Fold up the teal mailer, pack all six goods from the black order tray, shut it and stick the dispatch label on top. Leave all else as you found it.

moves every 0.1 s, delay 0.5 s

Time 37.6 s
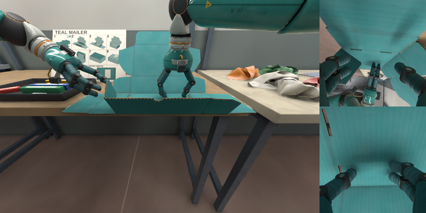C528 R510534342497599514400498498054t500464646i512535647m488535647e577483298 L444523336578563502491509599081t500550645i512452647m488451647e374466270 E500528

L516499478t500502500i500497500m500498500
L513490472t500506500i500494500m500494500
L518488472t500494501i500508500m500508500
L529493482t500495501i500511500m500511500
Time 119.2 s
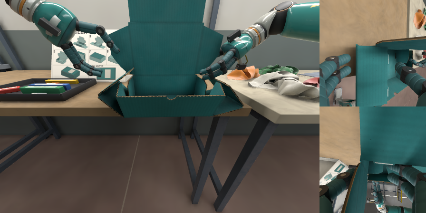C528 R534513346418557503507515401050t500465646i512533647m488533647e608495276 L455508337566566535570429501075t500547645i512455646m488455647e369453262 E500528

Rt500499501 L518498500t500494500i500507500m500500499
L511500500t500488500i500512500m500501500
Li500512500m500501500
Lt500488500i500499500
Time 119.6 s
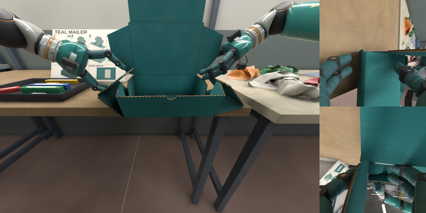C528 R534513346418557503507515401049t500466645i512533647m488533647e608495276 L460520340576552539556417502066t500542645i512459646m488459647e370466264 E500528

Lt500497499i500503499m500505500
Li500502499
Lt500498499i500508499m500508500
hold
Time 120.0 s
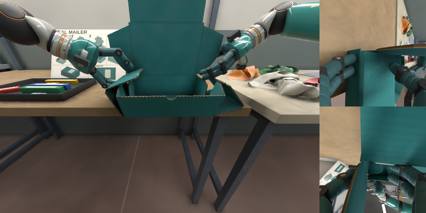C528 R534513346418557503507515401050t500466645i512533647m488533647e608495276 L467518341576552539556417501053t500534645i512467647m488461646e373464268 E500528

hold
Lt500497499i500505499m500505499
Rm500499500 Lm500505499
R499498501496502500500t500502500i500499500 Lt500497499
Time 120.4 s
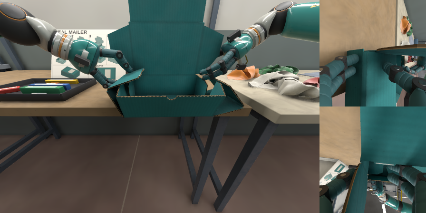C528 R534513346418557503507515401050t500465646i512533647m488533647e608495276 L467518341576552539556417501041t500525645i512470646m488464647e373464268 E500528

R498494502491506500500t500501500i500498500m500498500 Lt500497500i500503500
R498490504485511500500t500506499i500496499m500496499 Li500503500
R498488505481514500500t500514497i500489498m500490498 Lt500498500i500502500m500503500
R497486505479515500500t500522493i500483496m500483496 Lt500498500i500503500m500504500
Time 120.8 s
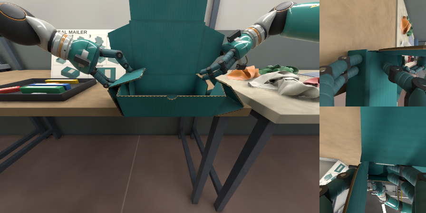C528 R534513346418557503507515401050t500465646i512533647m488533647e608495276 L467518341576552539556417501034t500523644i512475646m488468646e373464268 E500528

R497486505478516500500t500521493i500483496m500483496 Lt500497500
R497488509478516501500t500493503i500504502m500504502 Li500503500m500504500
R497492514479515501500t500484505i500510503 Lt500497500
R499497521481514500500t500482505 Li500502500m500504500
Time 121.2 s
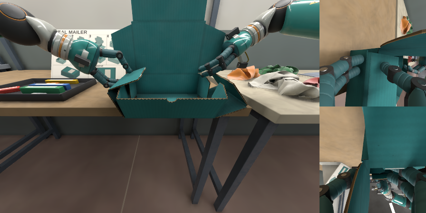C528 R533511347418557502498501400047t500467646i512532647m488531646e608493277 L467518341576552539556417501029t500521644i512478646m488471646e373464268 E500528

R501502526485513500500t500493502 Lt500497500i500502500
R507506525490510500500t500499500 Li500503500m500504500
R516508520495507499500 Lt500505501i500498501
R530505514 Lm500504500
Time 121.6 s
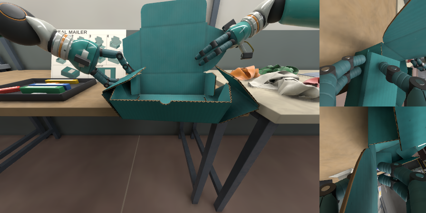C528 R532505350418557502475469408013t500486641i512517644m488517643e606489280 L467518341576552539556417501024t500518644i512480646m488473646e373464269 E500528

R543503507501501499500t500499500i500502500m500502500
R545501495505496498500t500494500i500506500m500506500
R541500482511489497500t500498500i500502500m500502500
R531498472516484497500t500491500i500509500m500509500
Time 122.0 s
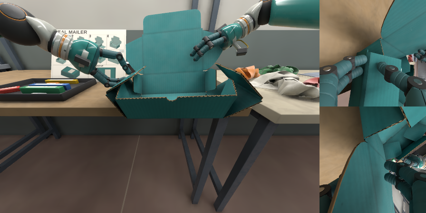C528 R534506361418557504460448425040t500470646i512527647m488527647e599485287 L467518341576552539556417501018t500515644i512483646m488477646e373464268 E500528

R522498467517481497500t500498500i500502500m500502500
R514502465518480496500t500491500i500510500m500510500
R510507464518481496500t500496500i500503500m500503500
R503518464516483498500t500491500i500509500m500509500e520514472
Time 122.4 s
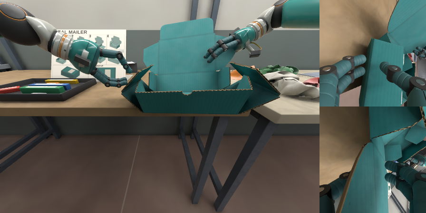C528 R549507362419558506459450424042t500470645i512529647m488529647e603483285 L467518341576552539556417501023t500521645i512481646m488480646e373464268 E500528

R494530467514486499500t500495500i500502500m500502500e514520474 Le501496501
R491532474510490500500t500492500i500509500m500509500
R491524483507494501500t500486500i500516500m500515500
R494516490504497500500t500481500i500523500m500523500
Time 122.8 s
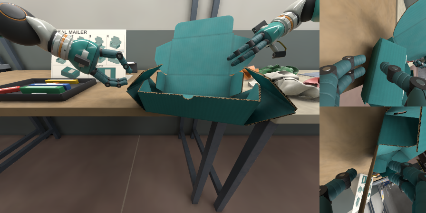C528 R559507349422562500480475405054t500464645i512535647m488535647e614484275 L467518341576552539556417501024t500521645i512481646m488480646e373464268 E500528

R497506496501498500500t500473500i500527500m500526500
Rt500483501i500516500m500517500
Ri500511499m500512499
Rt500494499
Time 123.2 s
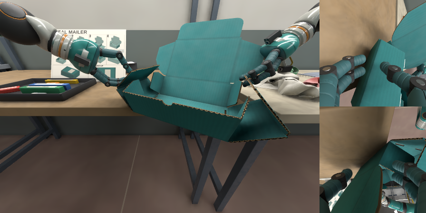C528 R559518335424564498499497400068t500456645i512541647m488541647e621490264 L467518341576552539556417501024t500521645i512480646m488480646e373463269 E500528

Rt500497499
Rt500496498i500503499m500502499
Rt500492495i500509496m500508496
Rt500482489i500519490m500518490
